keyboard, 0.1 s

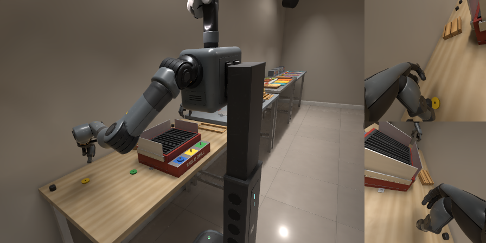R 4 488 1526, 0 100 0, -95 0 -32, 39, tips 16 19 124, 26 74 125, 6 75 125, -13 40 67. L -517 521 950, -12 99 -2, 33 2 -94, 31, tips 17 -14 108, 27 -78 109, 6 -44 75, -13 -40 67. Base. Camera 656, -2 33 94, 100 6 0

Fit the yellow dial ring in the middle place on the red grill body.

L> a13 f10 s1 q4
